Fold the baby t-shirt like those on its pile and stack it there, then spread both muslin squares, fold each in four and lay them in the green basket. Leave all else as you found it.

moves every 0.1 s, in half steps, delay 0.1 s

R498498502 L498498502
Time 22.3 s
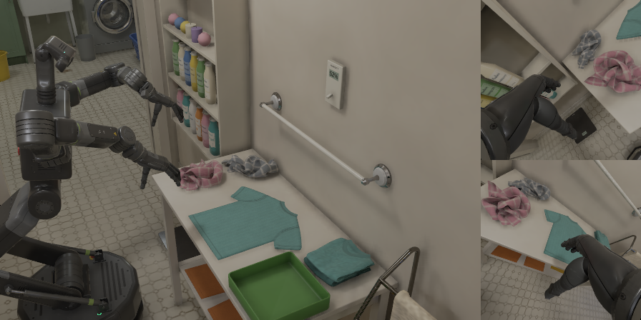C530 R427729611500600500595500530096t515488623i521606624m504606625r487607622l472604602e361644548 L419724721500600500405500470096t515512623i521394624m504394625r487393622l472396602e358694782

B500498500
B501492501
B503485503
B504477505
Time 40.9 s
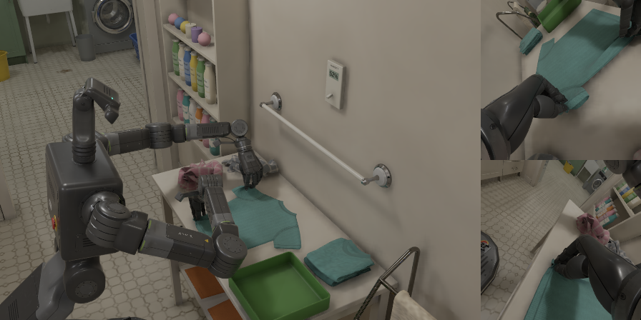C530 R456766613498600504456496590000t514540625i521552626m504551625r488547622l472549609e485729515 L502761654497600504456495590000t515459625i522448626m503450625r488453622l472451609e420710665

R502484490507500504500 L512460472507500504500
R504484489507500504500 L513460466507500504500
R505486487507500504500 L516464462507500504500
R505488485507500504500 L517468459507500504500
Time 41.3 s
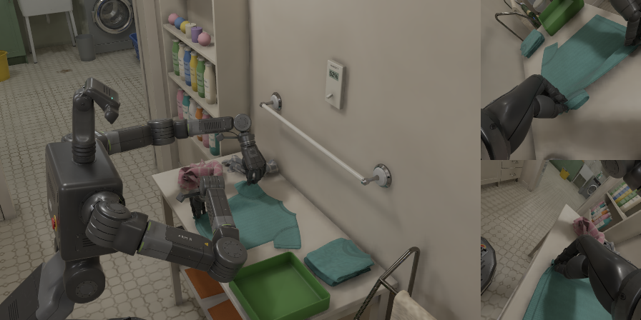C530 R457763612495600509456490589000t514540625i521552626m504551625r488547622l472549609e485729511 L505753649495599509456490589000t515459625i522448626m503450625r488453622l472451609e423706663

R505488485505500503500 L517474457505500503500
R505490485505500503500 L520476455505500503500
R505490485507500504500 L520482453507500504500
R505492485507500504500 L520484451508500502500e531478459
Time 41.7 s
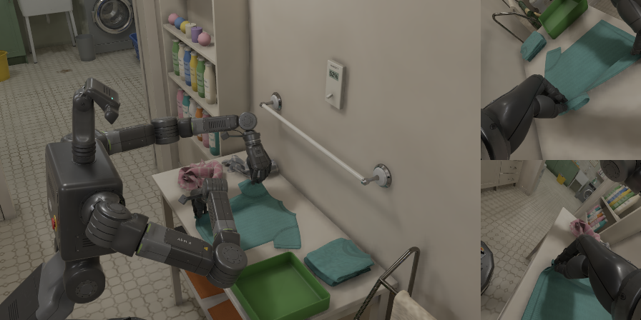C530 R458761609493599513457485589000t514540625i521552626m504551625r488547622l472549609e485729507 L509748641493599513457485589000t515459625i522448626m503450625r488453622l472451609e428702657

R504494489 L516490464506500501500
R501498494502500500500 L506494483
hold
hold
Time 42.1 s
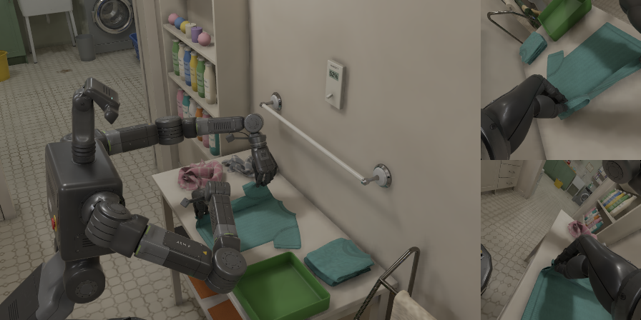C530 R459760607491598517457481588000t514540625i521552626m504551625r488547622l472549609e485730503 L512746633491598517457480588000t515459625i522448626m503450625r488453622l472451609e432698651

hold
hold
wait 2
R496498501
hold
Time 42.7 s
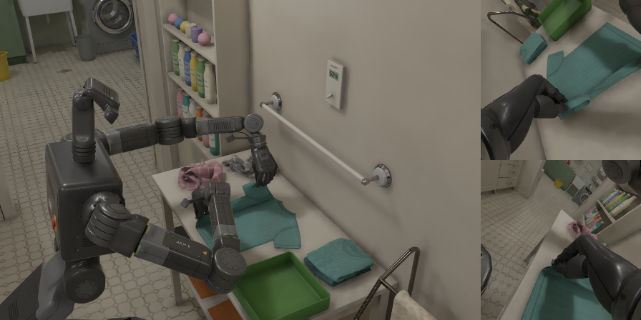C530 R459760607491598517457481588000t514540625i521552626m504551625r488547622l472549609e485730503 L512746633491598517457481588000t515459625i522448626m503450625r488453622l472451609e432699651

hold
hold
R504498491504500501500 L506500479502500498500
R508498481506500501500 L515500458505502495500
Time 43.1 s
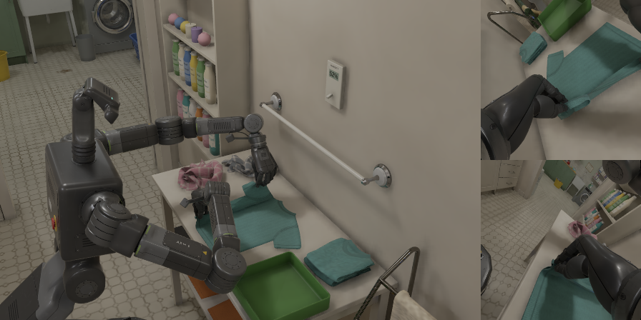C530 R459760607491598517457481588000t514540625i521552626m504551625r488547622l472549609e485730503 L512746633491598517457481588000t515459625i522448626m503450625r488453622l472451609e432699651

R509498477507500504500 L517502446505502495500
R506498481507500504500 L519506449505502495500
R505502485505500503500 L518512455505502495500
R505504485505500503500 L517516459506502493500
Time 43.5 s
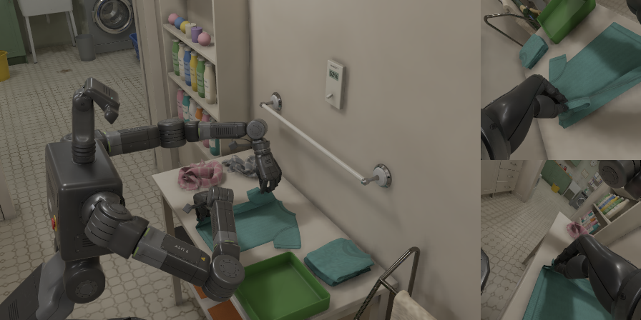C530 R461760603489597522457475587000t514540625i521552626m504551625r488547622l472549609e483731497 L517747623495598521457479588000t514459625i523448626m503450625r488453622l472451609e435699646

R505504487507500504500 L514520462506500493500
R504506489507500504500 L512526464505500495500
R504506491505500503500 L511530468505502495500
R504508491505502503500 L510532473505502495500
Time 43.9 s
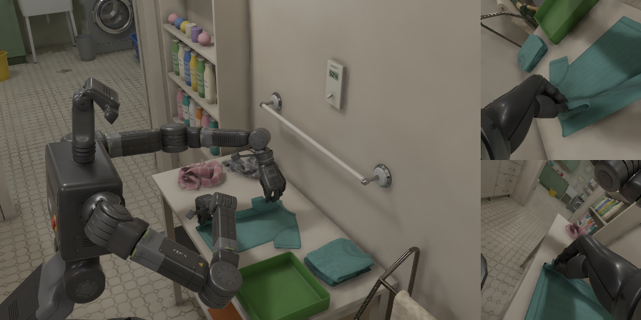C530 R462762600486595527458470586000t514540625i521552626m504551625r488547622l472549609e481733491 L521753615499597525457477587000t514459625i523448626m503450625r488453622l472451609e438702639

R502510492507500504500 L506534479505502495500
R499512494507500504500 L504536482505502495500
R499512496507500504500 L500540488506502493500e503514495
R498510498506500501500 L500538492505502495500
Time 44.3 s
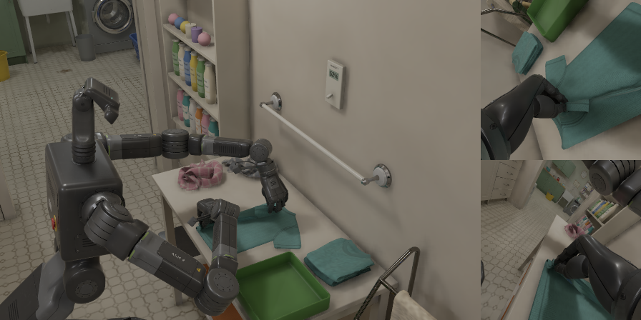C530 R463764599484593532459464584000t514540625i521552626m504551625r488547622l472549609e479735488 L522761611503596529458475587000t514459625i523448626m503450625r488453622l472451609e439705636

R498506500504500501500 L498522498
L496506499500500498500
hold
hold
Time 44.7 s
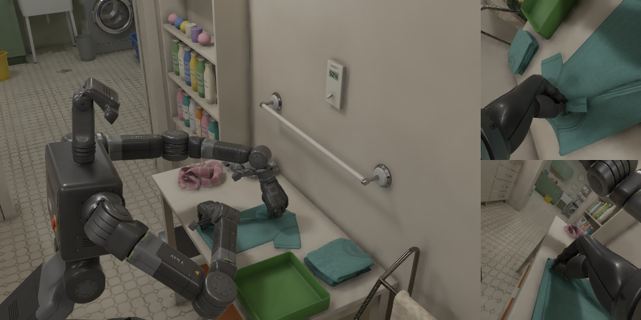C530 R463765599483593534460462583000t514540625i521552626m504551625r488547622l472549609e478736487 L522764610504595530458474587000t514459625i523448626m503450625r488453622l472451609e438706636

L498498502
hold
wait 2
R497494504 L492482509
R494488507e509492508 L488466518
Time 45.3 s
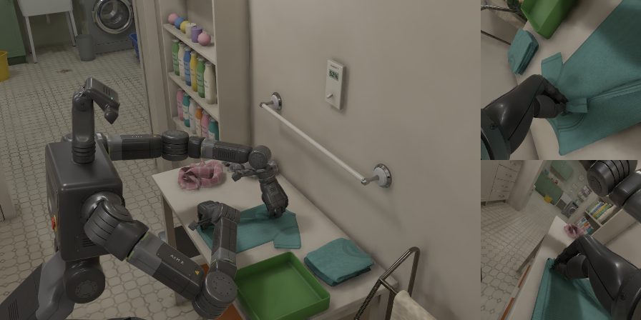C530 R463765599483593534460462583000t514540625i521552626m504551625r488547622l472549609e478736487 L522764611504595530458474587000t514459625i523448626m503450625r488453622l472451609e438706637

R492486511 L487456524
R492488511 L487460524
R491490512 L485470525
R491494514 L481484531
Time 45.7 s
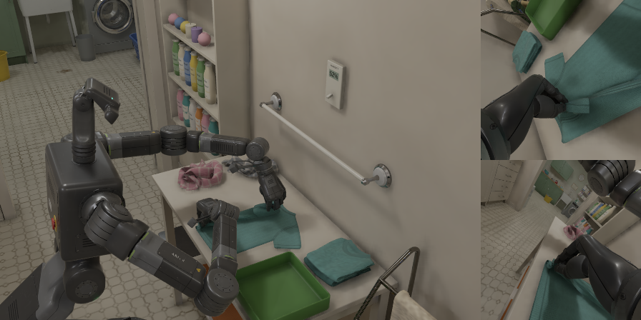C530 R462763600484593534459462583000t514540625i521552626m504551625r488547622l472549609e479735488 L521757615504595530457474587000t514459625i523448626m503450625r488453622l472451609e437703642

R490498518 L481490535
R490498516 L483496533
R494504507 L491516512
R498510498 L502536492
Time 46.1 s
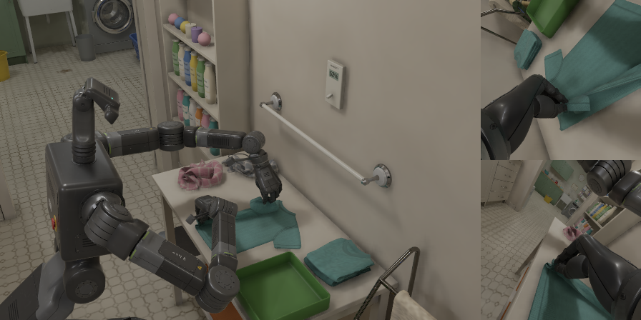C530 R460763604483593534459462583000t514540625i521552626m504551625r488547622l472549609e480736492 L517756622504595530457474587000t514459625i523448626m503450625r488453622l472451609e433704649

R502510492 L506538481
R504506493 L505526485
R501504494 L503520486
R499504496 L502518488
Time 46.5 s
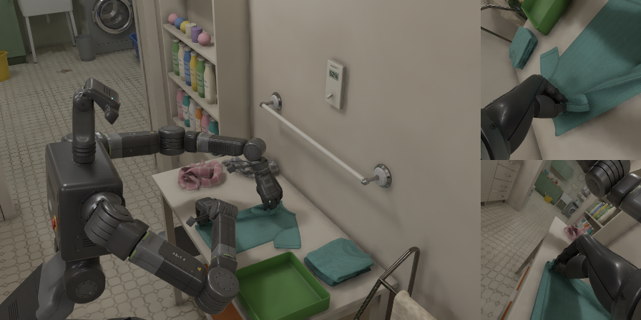C530 R461765603483593534460462583000t514540625i521552626m504551625r488547622l472549609e479737490 L518763619504595530458474587000t514459625i523448626m503450625r488453622l472451609e435707645

R498502498 L502510492
hold
hold
hold
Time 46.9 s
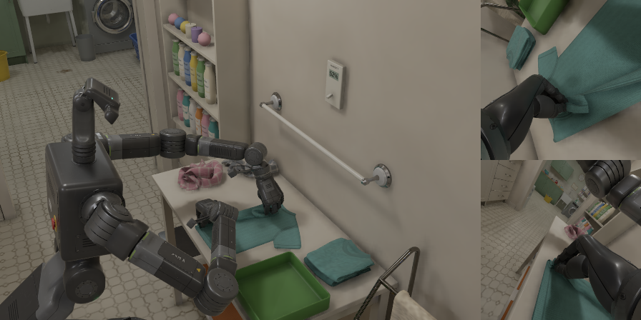C530 R461766602483593534460462583000t514540625i521552626m504551625r488547622l472549609e479737490 L519765617504595530458474587000t514459625i523448626m503450625r488453622l472451609e435708644

hold
hold
L498496502
L497496504
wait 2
L498498500
hold
R498498500496500499500 L499498496498500500500
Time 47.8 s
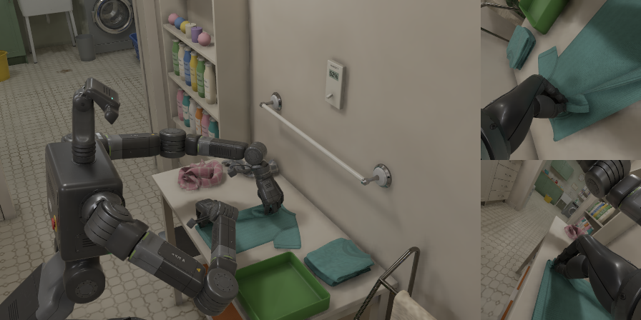C530 R461766602483593534460462583000t514540625i521552626m504551625r488547622l472549609e479737490 L519765618504595530457474587000t514459625i523448626m503450625r488453622l472451609e435708644

R501498496489500496500 L502498490494500499500
R501496494483500492500 L505498485490500498500
R501498494484500490500 L506498483488500498500
R501498494484500490500 L506498483488500498500
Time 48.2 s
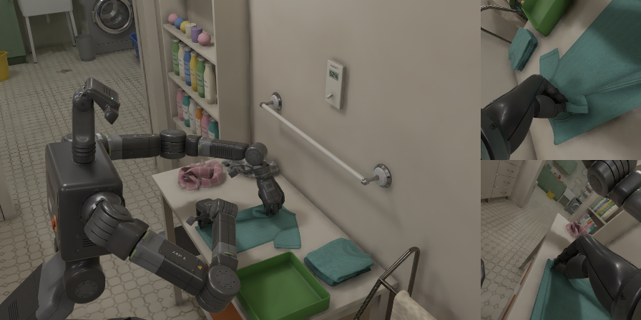C530 R462766601486595528459469586000t514540625i521552626m504551625r488547622l472549609e481735492 L520765616505596527457478588000t514459625i523448626m503450625r488453622l472451609e435709643

R500498492481500492500 L506498483488498498500
R499496494483500492500t504530485i498482492m500494496r499502500l500501500 L505498487488498498500t504470486i497517492m502506496r499498500l500498500
R498496500485500493500t502513494i500498499m500503499r499510501l499507501 L501498494489500496500t502489494i498503498m501495499r500493500l498491501
R498498502487500493500t501491499i499511500m500511500r499522502l499518501 L498498502489500494500t501512500i500488500m501487500r499483501l499480501
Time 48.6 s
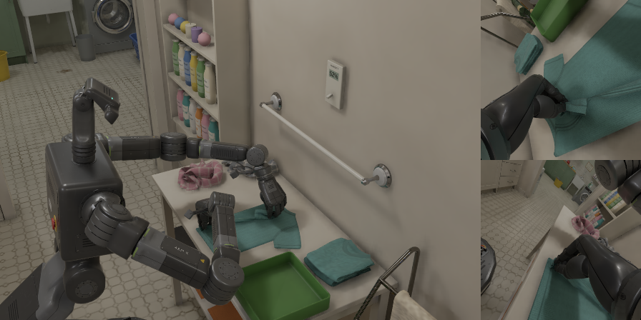C530 R463766599492598516457482589000t514541625i522552626m504551625r488547622l472549609e483731495 L522765612506598519456486589000t514458625i522447626m503450625r488453622l472451609e436710641

R498498502485500493500t500482500i499515500m500515500r500515500l500519500 L497496504489500494500t501521500i501483499m500484500r500481500l501480500e491504514
R500496500487500493500t501480500i499516499m500514500r501508499 L498498500489500494500t502523500i500483499m500486500r501487500l502486499
R501496496489500494500t500489500i500509499r501505498l501507499 L501498494489500494500t501512500i500490499m500490500r501492499l501493499
R502500492489500494500t500497500m500503500 L502500490489500496500t500503500i500497500m500495501r500494500
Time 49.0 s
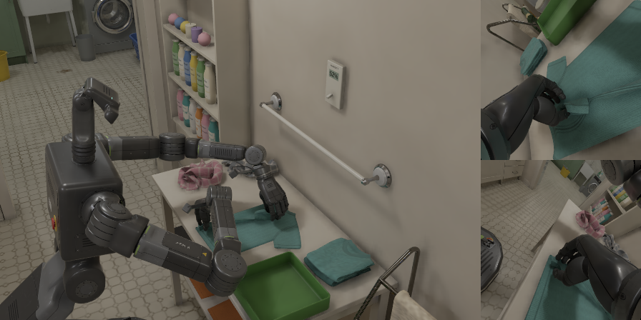C530 R463765599497600506457493590025t515527624i521567626m504566625r487565622l472569610e485728499 L522765612510599511456494590028t515475624i521431626m504433625r487434622l472429610e434712644

R502500490487500493500i500499500 L502498488491500496500
R502498490487500493500i500499500 L502500488491500496500i500501500
R502498492489500494500t500501500 L502500488489500494500
R502498488491500496500 L503498486
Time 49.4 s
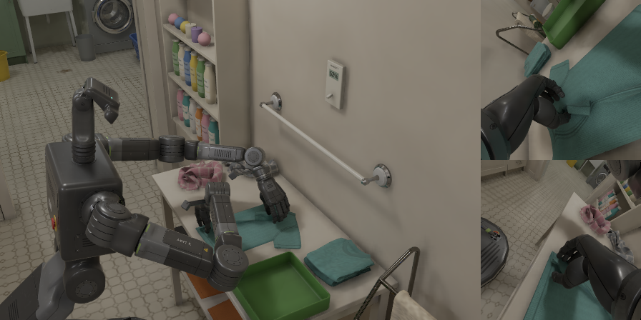C530 R464766597501600498457503590031t515524624i521569625m504570625r488570621l472572609e486726501 L523766609513599504456502590035t515478624i521428625m504428626r487428622l472426609e433714644

R506498483 L506498481496500497500
R508498479 L509496475
R509498477 L510496473
R509498477 L509496475
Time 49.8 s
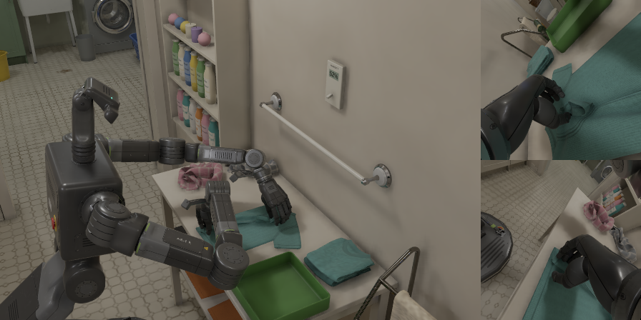C530 R465766594503600493457507590030t515524624i521569625m504570625r488570621l472572609e487724500 L525766605515599500456507590035t515478624i521429625m504428626r487428622l472426609e434715642

R508498479 L509498477
R509484477 L506482479e513480484
R511458476e507472477 L502458482e508466500
R512436474 L497436485
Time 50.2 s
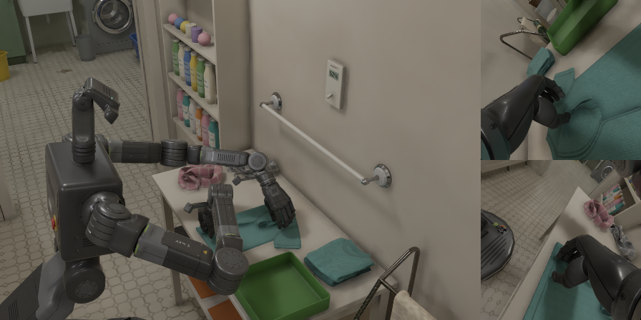C530 R468765589503600494457507590030t515524624i521569625m504570625r488570621l472572609e487724495 L527765600515599500456507590035t515478624i521429625m504428626r487428622l472426609e437713637

R512430474 L493432486
R506446479 L494448491
R504472491 L497472495
R500492498
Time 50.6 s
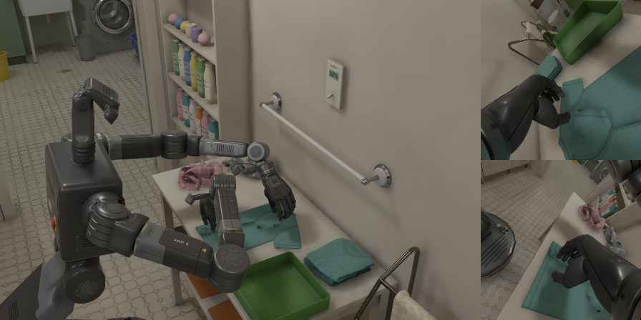C530 R470752583503600494457507590030t515524624i521569625m504570625r488570621l472572609e488716490 L527752597515599500456507590035t515478624i521429625m504428626r487428622l472426609e437706639

hold
hold
hold
hold
R519492465502498500500i500501500 L474494529499500504500t500499500i500501500m500501500r500501500l500501500
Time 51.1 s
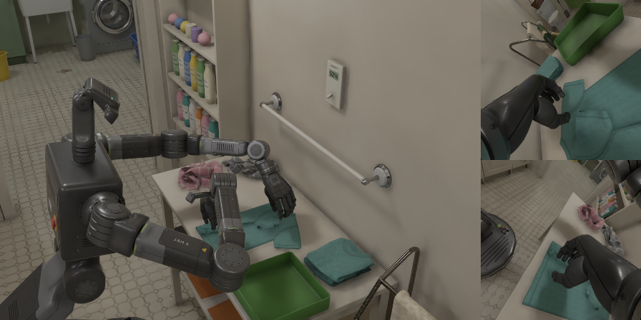C530 R471752583503600494457507590030t515524624i521569625m504570625r488570621l472572609e488716490 L527752597515599500456507590035t515478624i521429625m504428626r487428622l472426609e437706639

R543486431t500499500r500501500 L451490557500500508500t500498500m500502500r500502500
R558482416504500501500 L438488571500500510500t500495499i500502500m500502499
R561482421504500503500m500501500 L436488560500502510500t500498500m500502500l500501500e459496567
R563484431504500503500 L436492550500500510500t500497500m500502500r500501500e461494561
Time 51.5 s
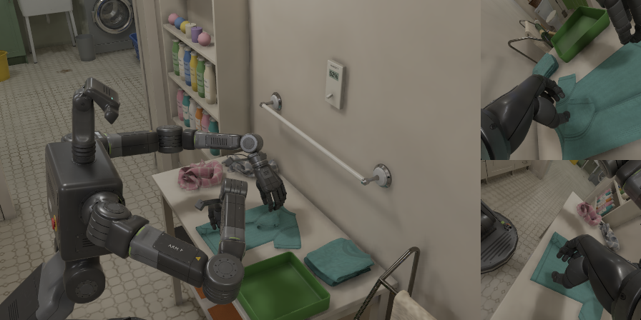C530 R480749570502600496456504590031t515524624i521570625m504570625r488571621l472572609e485714478 L518750608510599500456504590030t515475624i521430625m504430625r487430622l472427609e432707650

R563488442504500503500l500501500 L439492540500500510500t500500501i500501500r500501500l500502500e462496553
R560490457504500501500 L439494526500500510500t500497500i500502500e467500542
R557492473504500501500 L442496513500500510500t499500500m500501500r500502500l500502500e470500535
R555494491 L444498494498500508500t500500499r500501500e474500529
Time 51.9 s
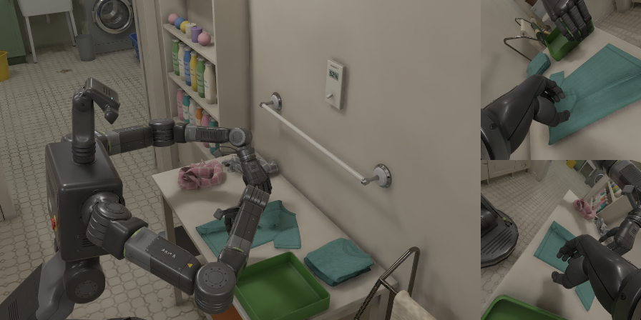C530 R495747559500600500456500590032t515524624i521570625m504570625r488571621l472573609e480711468 L504749615503600500456501590026t515473624i521432625m504432625r488431622l472429609e422706663

R556498504 L443498480499500506500t500499500i500499500r500502500
R564498517500500500500 L436498466t500499500i500501500m500501500
R570500525 L430500455m500502500l501502500
R577502530e528496561 L427502446t500497500i500502500
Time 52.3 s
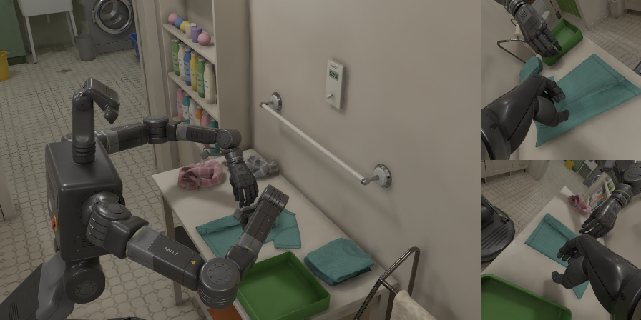C530 R506747560499600500456500590032t515524624i521570625m504570625r488571621l472573609e483712473 L493750609500600500456500590025t515473624i521433625m504433625r488433622l472430609e417706668

R581502533 L427504440t500499500r500501500l500502500
R579504535 L431506439t500497500i500501500m500501500
R571506533 L441506441t500501500e498498502
R559506529 L454506446t500501500
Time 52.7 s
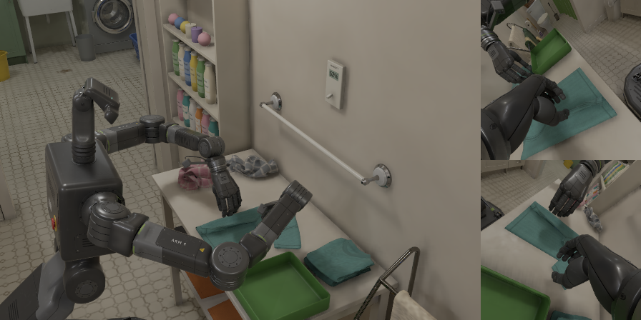C530 R523748567499600500456500590032t515524624i521570625m504570625r488571621l472573609e488711486 L479751597500600500456500590021t515470624i521434625m504435625r488434622l472432609e413707672

R550508525 L468506448
R540510523 L481508453
R530514521 L493510456
R524516521 L500514453
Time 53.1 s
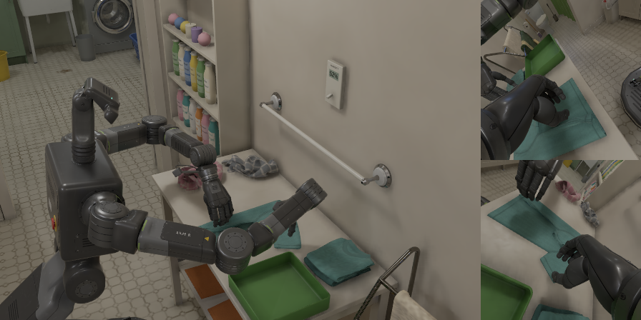C530 R533751572499600500456500590032t515524624i521570625m504570625r488571621l472573609e491710499 L473753587500600500456500590022t515472624i521435625m504435625r488434622l472432609e415707670

R520520523 L504516450
R516522524 L509518449
R512526523 L511520447
R506528522 L516522444e536508456
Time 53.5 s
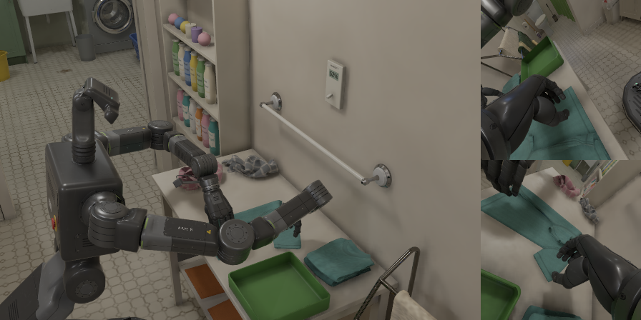C530 R538756577499600500456500590032t515524624i521570625m504570625r488571621l472573609e492710509 L475757576500600500456500590022t515472624i521435625m504435625r488434622l472432609e421710664

R500528518 L517520448
R498518512 L511512468
L502504488
hold
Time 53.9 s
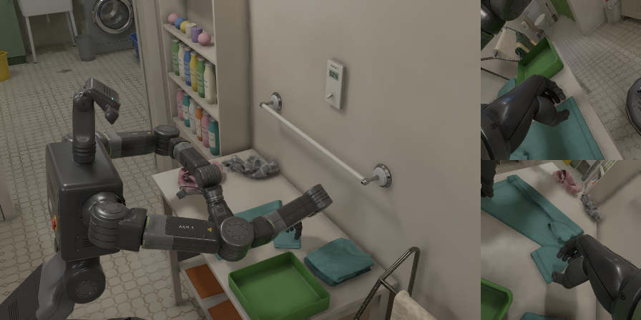C530 R538761580500600500456500590032t515524624i521570625m504570625r488571621l472573609e491712514 L478760568500600500456500590022t515472624i521435625m504435625r488434622l472432609e427711656

hold
hold
hold
R498510500 L498510500
R498522498 L498522500
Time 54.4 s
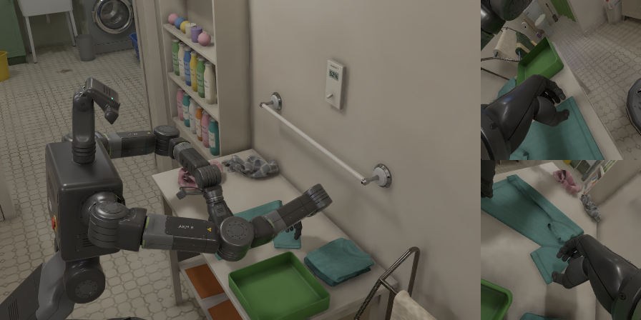C530 R538761580500600500456500590032t515524624i521570625m504570625r488571621l472573609e491712514 L478761567500600500456500590022t515472624i521435625m504435625r488434622l472432609e427712656

R498528498 L498528500
R498526498 L498526500
R496520497 L498520500
R496512499 L498512502
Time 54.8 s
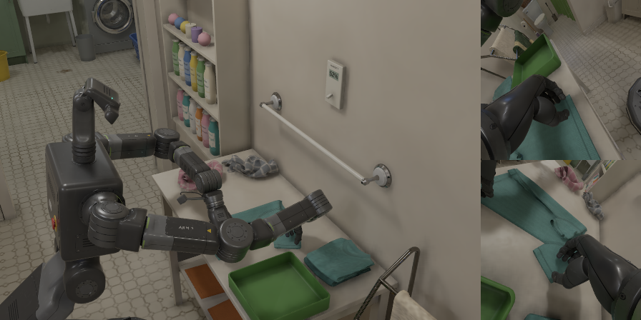C530 R539766580500600500456500590032t515524624i521570625m504570625r488571621l472573609e490714515 L478766567500600500456500590022t515472624i521435625m504435625r488434622l472432609e427715655

R498506500 L498508502
R498506502 L498508502
hold
hold
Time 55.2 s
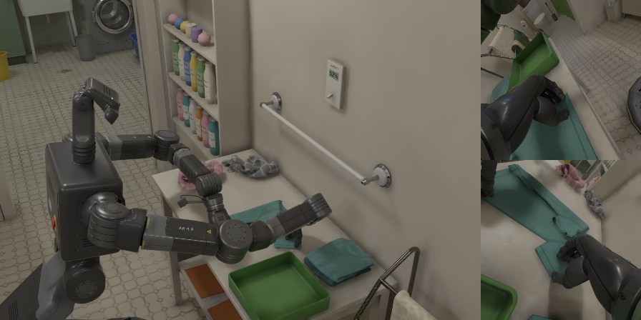C530 R539769579500600500456500590032t515524624i521570625m504570625r488571621l472573609e490715515 L478768567500600500456500590022t515472624i521435625m504435625r488434622l472432609e426716655

Ri500501500 Lm500499500
hold
Rt500504500i500496500m500496500r500495500l500495500 Lt500496500i500504500m500505500r500506500l500505500
Lm500504500
R496502499t500504500i500495500m500496500l501495500 Lt500495500i500504500m500505500r500506500l500506500
